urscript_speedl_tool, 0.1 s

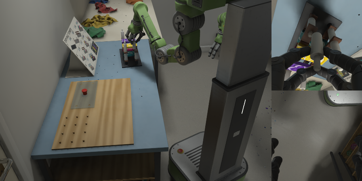R 558 864 1615, 0 100 0, -88 0 -47, 126, tips 18 -74 147, 18 74 147, -18 74 147, -18 -74 147. L -53 702 1540, -23 91 34, -83 0 -56, 16, tips 18 16 146, 18 -16 146, -18 -6 142, -18 6 142. Base. Camera 887, -3 58 81, 100 5 0

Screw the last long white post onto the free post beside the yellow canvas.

speedl(in_tool([0.000, 0.000, 0.000, 0.00, 0.00, 0.00]), a=5) # right
rq_move(0) # right
set_thumb([0.000, 0.000, 0.000]) # right
set_index([0.000, 0.000, 0.000]) # right
set_middle([0.000, 0.000, 0.000]) # right
set_ring([0.000, 0.000, 0.000]) # right
speedl(in_tool([-0.001, -0.015, 0.005, 0.00, 0.00, 0.00]), a=5) # left
rq_move(252) # left
set_thumb([0.000, 0.000, 0.000]) # left
set_index([0.000, 0.000, 0.000]) # left
set_middle([0.000, 0.000, 0.000]) # left
set_ring([0.000, 0.000, 0.000]) # left
set_base([0.000, 0.000, 0.00])
